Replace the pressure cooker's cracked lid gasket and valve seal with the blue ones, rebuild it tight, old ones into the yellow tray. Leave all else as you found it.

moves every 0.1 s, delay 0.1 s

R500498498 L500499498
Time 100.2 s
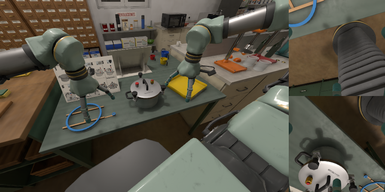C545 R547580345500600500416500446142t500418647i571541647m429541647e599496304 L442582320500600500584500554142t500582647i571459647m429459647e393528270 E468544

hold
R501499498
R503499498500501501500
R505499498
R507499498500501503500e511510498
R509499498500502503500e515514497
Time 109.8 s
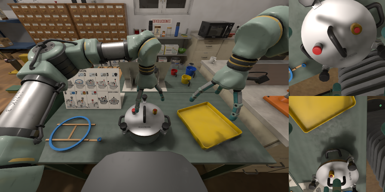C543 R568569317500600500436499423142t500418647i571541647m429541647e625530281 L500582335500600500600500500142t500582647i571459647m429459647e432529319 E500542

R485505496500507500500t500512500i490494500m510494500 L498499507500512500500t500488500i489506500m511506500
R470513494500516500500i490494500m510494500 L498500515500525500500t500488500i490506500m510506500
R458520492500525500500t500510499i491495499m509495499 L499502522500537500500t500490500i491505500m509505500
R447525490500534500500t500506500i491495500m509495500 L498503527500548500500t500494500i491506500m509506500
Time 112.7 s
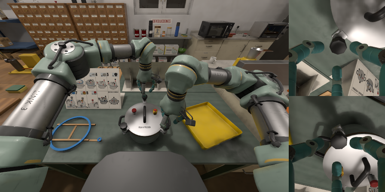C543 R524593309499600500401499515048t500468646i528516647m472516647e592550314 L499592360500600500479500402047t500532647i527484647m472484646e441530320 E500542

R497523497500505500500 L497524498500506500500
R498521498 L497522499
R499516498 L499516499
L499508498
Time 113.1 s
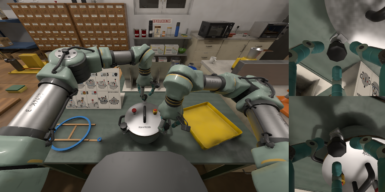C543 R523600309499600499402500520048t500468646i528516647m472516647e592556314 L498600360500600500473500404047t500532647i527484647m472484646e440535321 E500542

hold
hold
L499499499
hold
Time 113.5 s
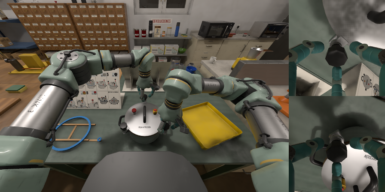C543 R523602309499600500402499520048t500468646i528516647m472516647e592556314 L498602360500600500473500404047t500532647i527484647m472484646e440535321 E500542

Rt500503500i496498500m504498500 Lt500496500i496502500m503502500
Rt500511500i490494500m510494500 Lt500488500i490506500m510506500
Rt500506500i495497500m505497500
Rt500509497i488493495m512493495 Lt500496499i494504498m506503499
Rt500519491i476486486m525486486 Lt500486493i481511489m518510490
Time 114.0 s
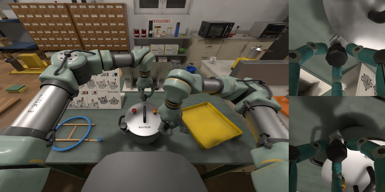C543 R523602309499600500402499520033t500476646i522512647m478512647e592556314 L498602360500600500473500404032t500524647i521488647m479488647e440535321 E500542

Rt500524488i471483481m530483480 Lt500477487i470517480m528516481
Rt500522489i473484483m528484482
R499498498500498500500i473485483 L499498498500498500500
R499498498500496500500 L499497498500496500500
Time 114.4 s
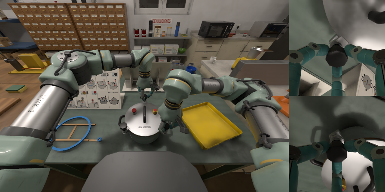C543 R523602309499600500402499520028t500478645i519511645m480512645e592556314 L498602360500600500473500404029t500522645i519489646m480489645e440535321 E500542

R499498498500492500500 L499497498500492500500
R499498499500488500500m528484482 L499497499500488500500t500477488i470517480m528517481
R499498499501481500500t500523488i473483481m530483480 L499497498500481500500t500474485i466519475m531519477
R499498499501474500500t500526486i470480478m534482476 L500497498500474500500t500471482i463519471m533522473
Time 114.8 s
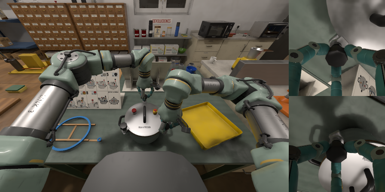C543 R523602308499600499401500510028t500478645i517512645m479510646e592556314 L498602360500600500482500402028t500522645i521490646m482488645e440536321 E500542

R500498499501465500500t500529483i468477474m538482472 L500497498500465500500t500470481i460519469m533523472
R500498500500457500500t500530482i469476473m541483470 L501497498500457500500i458517469m531525473
R499498500500446500500i470475473m542484469 L501497498500446500500t500470482i458516469
R499498501500437500500m542485470 L501497499500437500500
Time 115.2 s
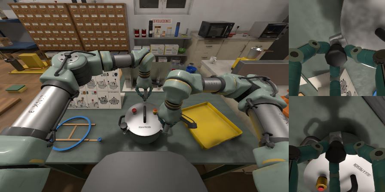C543 R524602308500600500404500471028t500478645i515513645m477508645e592553314 L498602360500600500522500402028t500522645i522492646m484487645e440536321 E500542

R499498500500431501500 L500497499500431500500e502510502
R499498499500429501500 L500497499500429500500t500473485i463517474m530523476
R499498499500429501500 L499497498500429500500t500470482i461519469m534523471
R499498498501429500500 L499497498500429500500m535523471
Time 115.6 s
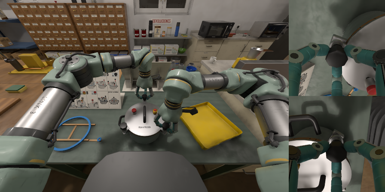C543 R523602309500600499462499408028t500478645i518511645m480511645e593545313 L498602360500600500589500455028t500522645i519489646m480489645e439539322 E500542

R499498498501429500500 L499497498500429500500i463520470
R499498498501429500500 L499497498500429500500e502512502
R499498498500429500500 L499497498500429500500
R499498498500429500500 L499497498500429500500
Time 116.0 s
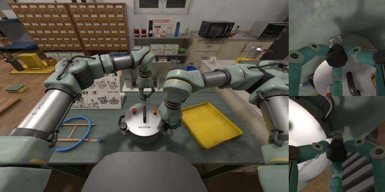C543 R523602308500600500532500405028t500478645i519510645m481511645e593540312 L498602360500600500597500524028t500522645i519489646m480489645e439541322 E500542

R499498498500429500500 L499497498500429500500
R499498498500429500500i465478472m537480471 L500497497500429500500
R499498498500429500500 L500497497500429500500
R499498498500429500500 L500497498500429500500e503515501
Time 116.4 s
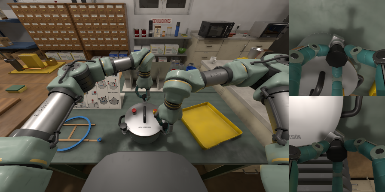C543 R524602308500600500595500468028t500478645i520510645m482512645e592533311 L498602360500600500539500592028t500522645i519489646m480489645e438546322 E500542

R499498498500429501500 L500497498500429500500
R499498498500429501500m536479471 L500497498500429500500
R499498498500429501500 L500497498500429501500
R499498498500429500500 L500497498500429501500
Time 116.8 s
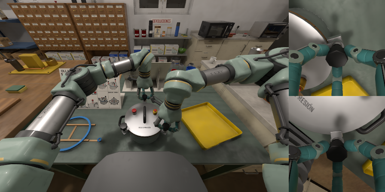C543 R523602308500600500588500547028t500478645i520510645m482512645e592529310 L498602360500600500459501591028t500522645i519489646m480489645e439551322 E500542

R499498498500429500500 L500497498500429500500
R499498498500429500500 L500497498501429500500
R499498498500429500500 L499497498501429500500
R499498498500429500500 L500497499500429500500e504505500
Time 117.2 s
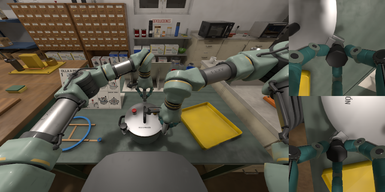C543 R523602308500600500525500597028t500478645i519510645m482512645e591525309 L498602360500600500405500532028t500522645i519489646m480489645e439555323 E500542

R499498498500429500500 L499497499500429500500
R499498498500431500500m535478471 L499497499500431500500e503500500
R499498498500437500500 L499497499500437500500
R499498498500447500500 L499497499500447500500
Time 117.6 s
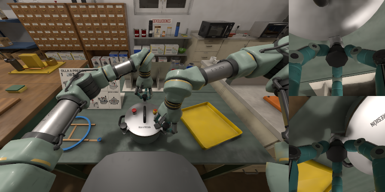C543 R523602309499600500456500590028t500478645i519510645m481511645e591523309 L498602360500600500407500463028t500522645i519489646m480489645e440556323 E500542

R499498498500465500500 L499497499500466500500
L499497499500483500500
Lt500473485i465519473m534521474
Lt500472484i464520472m534521473
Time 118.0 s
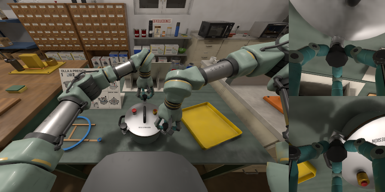C543 R523602309499600499425500566028t500478645i519510645m481511645e590521308 L499602360500600500428500430028t500522645i519489646m480489645e440557323 E500542

L499497499500500500500t500470482i463521469m536522470
Rt500524487i472483481m529482480 Lt500477488i470516479m529518480
R499498498500502500500t500509496i489494495m511493495 L499497499500501500500t500492497i489506495m511507495
R500499498500505500500t500499500i501500500m499500500 L499497499500505500500t500501500i500499500m499500500
R500499498500515500500t500498500i502501500m499501500 L499498499500514500500t500502500i502499500m498499500
R499499498500527499500t500497500i502501500m498501500 L499498499500526500500t500503500i502498500m498498500
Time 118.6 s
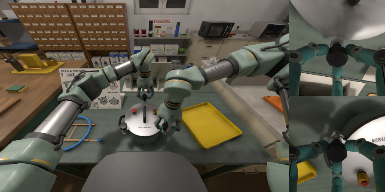C543 R523602309499600500427500568031t500476645i521511646m480512646e590521308 L499602360500600500426500432032t500524646i520488646m479489646e440557323 E500542

R499499499500542499500t500496500i503502500m497501500 L499499499500542500500t500503500i503498500m497498500
R499499499500554499500t500495501i505504501m495502500 L499499498500554500500t500505500i506497500m496497500
R500499499500562500500m495502500 L499499498500562500500i505498500
R500499499500565500500t500497501 L499498498500565500500
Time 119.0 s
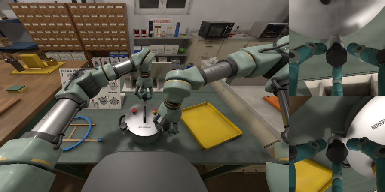C543 R523602309500600499476501597042t500471646i525514646m475515646e591524309 L498602360500600500401500483042t500529646i525485646m475486646e440553323 E500542

R500499499500565500500 L499499498500565500500t500502501m499498501
R499499499500565500500e502509502 L499498498500565500500m499499501
R499499499500565500500t500499500 L499499498500565500500
R499499499500566500500 L499498499500565500500
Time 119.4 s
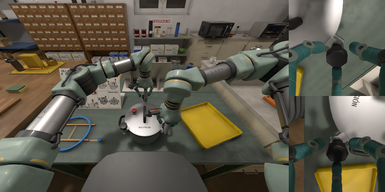C543 R523602309500600500549501587045t500470647i526515647m473516646e591526310 L498602360500600500417500555046t500531647i527485646m473485647e439548323 E500542

R499499498500566500500 L499499499500566500500
R499498499500565499500 L500498499500565500500
R499498499500565499500 L500499498500566500500
R500499499500565499500 L500498498500565500500
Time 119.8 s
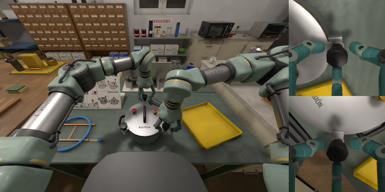C543 R523602309500600499595500530046t500469646i526515647m473516646e592530311 L499602360500600500477500597046t500531647i527485646m473485647e439544322 E500542

R499499498500566500500 L499499498500565500500e503495500
R500499498500566500500 L499498499500565499500
R499499498500566500500 L499498499500566499500
R500499499500565500500 L499498499500566500500
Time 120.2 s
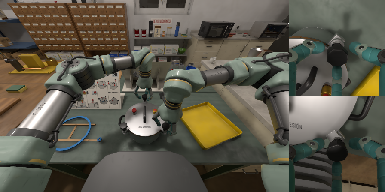C543 R523601308500600499590500456046t500469646i526515647m473516646e593535311 L499601360500600500551500586046t500531647i527485646m473485647e439541322 E500542

R499499499500565500500 L499499499500565500500
R499499499500565500500 L499499498500565500500
R499499499500565499500 L499499499500565500500
R499499499500565499500 L499498498500566500500
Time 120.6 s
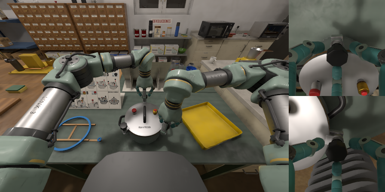C543 R523602309499600500535500406046t500469646i526515647m473516646e593540312 L498602360500600500596500528046t500531647i527485646m473485647e439538322 E500542

R499499499500565499500 L499498499500566500500
R499499499500566500500 L499498499500565500500
R499499498500566500500 L500499499500565500500
R499499499500564500500 L500499499500564499500
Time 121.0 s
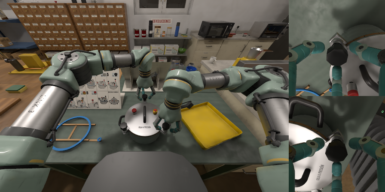C543 R523601309500600500461500408046t500469646i526515647m473516646e593545313 L498601360500600500589500454046t500531647i527485646m473485647e440535321 E500542

R500499498500558500500 L500498498500558500500e502501500
R499499499500548500500 L499498498500549500500
R499498499500532500500 L499499498500532500500
hold
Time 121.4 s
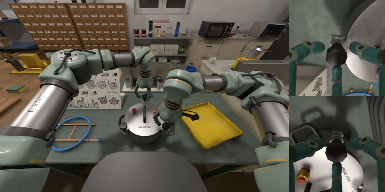C543 R523602309499600500419500442046t500469646i526515647m473516646e593549314 L499601360500600500551500414046t500531647i527485646m473485647e440535321 E500542

L499499499
hold
hold
R500499498500498500500t500508500i496498500m507496500 L499498499500498500500t500495500i493504500m505502500
R500499498500497500500t500510500m509495500 L499498499500496500500i492505500
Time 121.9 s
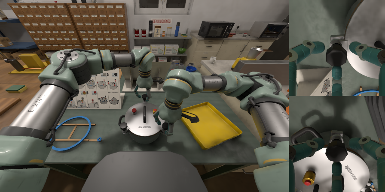C543 R523601309499600500414499449046t500469646i526515647m473516646e592550314 L499601360500600500544500410046t500531647i527485646m473485647e440535321 E500542

R500499498500493500500t500505500i496498500m505497500 L499499499500493500500t500494500i496502500m505503500
R499499499500489500500t500502500i496498500m504498500 L499499498500489500500t500495500i496502500m505503500
R499499499500479500500t500499500i496498500m499500500 L499499498500480500500t500499500i499500500m501501500
R499499499500468500500t500502499i499499499m502499499 L499498498500468500500t500497499i494503498m505503498
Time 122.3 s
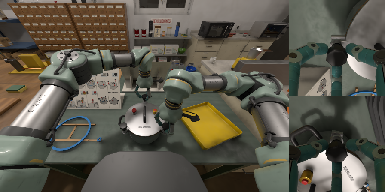C543 R523601308499600500421499439033t500475647i521512647m478512647e593549313 L498601360500600500555500416033t500524647i522488647m479487647e440535321 E500542

R499499498500453500500t500506498i495497498m507497497 L499499498500453500500t500494497i489506495m509506495
R499499499501441500500t500510497i492495496m512494496 L499499498500441500500t500492496i487507494m511507494
R499498498501434500500t500510496i490494495m513494495 L499499498500434500500
R499498498501431500500 L499498498500431500500i488505495m509506496
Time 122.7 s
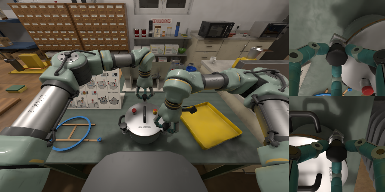C543 R523602308500600500470500405030t500477646i520512646m480512646e593544313 L498601360500600500593500462030t500524646i521490646m481488646e439536321 E500542

R499498498500431500500t500510496i489493495m513493494 L499498498500431500500t500491497i486505494m510507495
R499498498500430500500t500512495i488492494m514493493 L499498498500430500500t500490496i484506493m512508494
R499498498500430500500t500513494i486492493m516492492 L499498498500430500500t500489495i483507492m513508493
R499498498500430500500 L499498498500430500500
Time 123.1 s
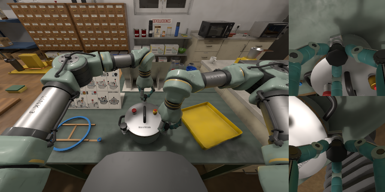C543 R523602308500600500547500412030t500477646i520511645m480511646e593539312 L498601360500600500591500540030t500523646i520490646m480489646e439538321 E500542

R499498498501431500500m515492493 L499498498500431500500t500489496e501513502
R499498498500431500500t500513495 L499498498500431500500
R499498498501431500500 L499498498500430501500
R499498498500430500500 L499498498500430501500
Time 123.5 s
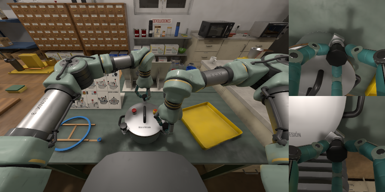C543 R523601308500600500596500473030t500477646i520512645m481512646e592533311 L499601360500600500535500594030t500523646i520490646m480489645e438542322 E500542

R499498498500430500500 L499498498500430501500
R499498498500430500500 L499498498500430500500
R499498498500430500500 L499498498500430500500
R499498498500430500500 L499498498500430500500e502515501
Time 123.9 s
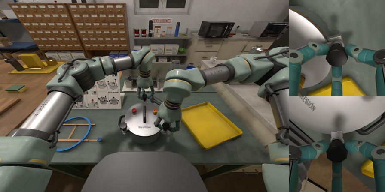C543 R523601308500600500591500542029t500477646i520512645m481512646e592530310 L498601360500600500465500594030t500523646i520489646m480489645e439544322 E500542

R499498498500430500500 L499498498500431500500
R499498498500431500500 L499498498500431500500
R500498498500431501500 L499498498500431500500
R499498498500431501500 L499498498500430500500
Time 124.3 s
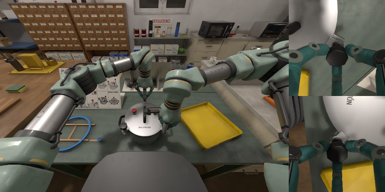C543 R523602308500600500533500594029t500478646i520512645m480512646e591526310 L498601360500600500409500540030t500523646i520489646m480488646e439548322 E500542

R500498499500430500500i487490493m515490492e498489497 L500498498500430500500
R499498499500431500500 L500498498500432500500
R499498499500438500500 L500498498500438500500
R499498498500448500500 L499498499500448500500t500491496i486507493m513507494
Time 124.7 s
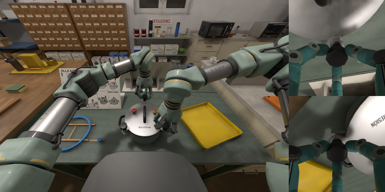C543 R524601308500600499448500585029t500478646i519512645m480512646e590522308 L499601360500600500411500455030t500523646i520489646m480488646e439553323 E500542

R499498498500466500500t500510496i489492495m513492494 L499498499500466500500t500494497i489505495m510505496
Rt500508496i492493496m511494495
Rt500509496i491493496m512493495
Rt500510496i489492495m514492494 L499498498m509506496
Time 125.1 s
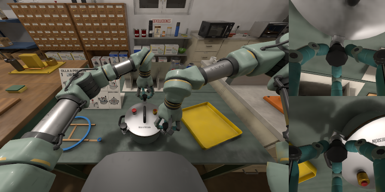C543 R523601308500600500425500566030t500477646i520512646m480512646e590520308 L498601360500600500428500430030t500523645i520489646m480488646e440555323 E500542

Rt500512495i488491494m515491493
Rt500510496i490493495m512493494 Lt500495498i491504496m507504497
R499498498500502500500t500503499i497498499m504498499 L499498498500501500500t500498499i497501499m503501499
R499498498500505500500t500499500i501500500m499500500 L499498498500504500500t500501500i501500500m500499500
R499498498500514500500t500498500i502501500m498501500 L499498498500514500500t500502500i502499500m498499500
R500499499500526500500t500497500i503502500m497501500 L499498499500526500500t500504500i503499500m497498500
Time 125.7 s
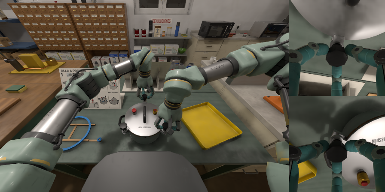C543 R523601308500600500427500568033t500476647i520512646m479513647e590521308 L498601360500600500426500432033t500524646i521488646m479487646e440555323 E500542

R500499499500542500500t500496500i504502500m497502500 L499498499500542500500t500504500i503498500m497498500e502494501
R500499499500554500500t500495500i504502500m495502500 L500499499500554500500
R499499499500561500500t500496500i504502501m497502500 L500499499500562500500t500502500i503498500m498499500
R499499499500564500500t500497500m498501500 L499499499500565500500t500502500i503498500m498499500
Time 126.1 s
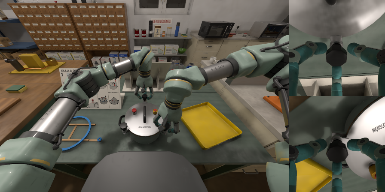C543 R523601308500600499467500594042t500471646i524514646m475515647e591523309 L499601360500600500403500474040t500528646i524487646m476486646e439552323 E500542

R499499499500565500500e502508502 L499498499500565500500t500502501
R500499499500566500500 L499499498500565500500m498499501
R499499499500566500500 L500498498500565499500t500501501
R499499499500566500500 L499499498500565499500
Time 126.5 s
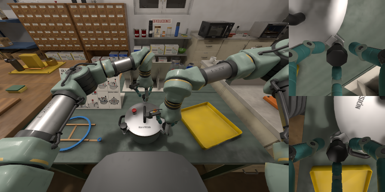C543 R523601309499600500540501592045t500469647i526516647m474515647e592526310 L499601360500600500412500547045t500530646i527485646m474485646e439547323 E500542

R499499499500565499500 L499498499500565499500
R499499499500565499500 L499499499500566500500
R500499499500565499500 L499499499500566500500e502495499
R499499498500566500500 L499499499501566500500
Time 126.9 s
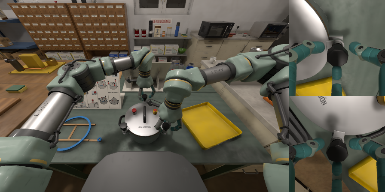C543 R523601309500600500592500539045t500469647i526516647m474515647e592530311 L499601360500600500468500595046t500531647i527485646m473484647e439543322 E500542

R500499498500566500500 L499499498500565500500
R499498498500565500500 L499498499500565500500
R500499499500565500500 L500498498500565500500
R499499499500565500500 L500499499500565499500
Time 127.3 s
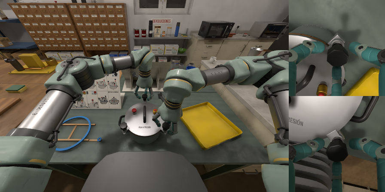C543 R523601308500600500596500474045t500469647i526516647m474515647e593533311 L498601360500600500533500594046t500531647i527485646m473484647e439542322 E500542

R499499499500566500500 L499499498500565499500
R499499499500566499500 L499498499500566500500
R499499499500565499500 L499498499500566500500
R499499499500565499500 L499498499500566500500
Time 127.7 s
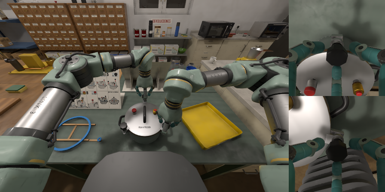C543 R523601309500600500544500410045t500469647i526516647m474515647e593539312 L498601360500600500593500537046t500531647i527485646m473484647e440537321 E500542

R499499499500565500500 L499499499500565499500
R500499498500566500500 L499499498500565499500
R500499499500566500500 L499499498500565500500
R500499498500564500500 L499498499500564500500
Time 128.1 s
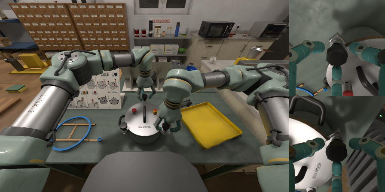C543 R523601309500600500479500402045t500469647i526516647m474515647e593543313 L499601360500600500596500472046t500531647i527485646m473484647e440536321 E500542

R499499499500558500500 L500498499500558500500
R499499499500548500500 L500499499500549500500
R499499499500531500500 L499499498500532500500
R499498499500516500500
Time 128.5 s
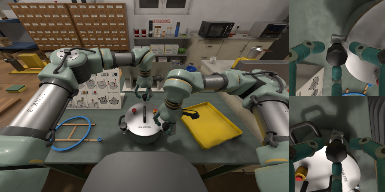C543 R523601309499600500418499442045t500469647i526516647m474515647e593549314 L499601360500600500551500414046t500531647i527485646m473484647e441533321 E500542

hold
hold
hold
R499499499500498500500t500504500i496497500m504498500 L499499499500498499500t500496500i497501500m504503500
R499499499500496500500t500505500m504497500 L499499499500497499500t500495500i492504500m505503500
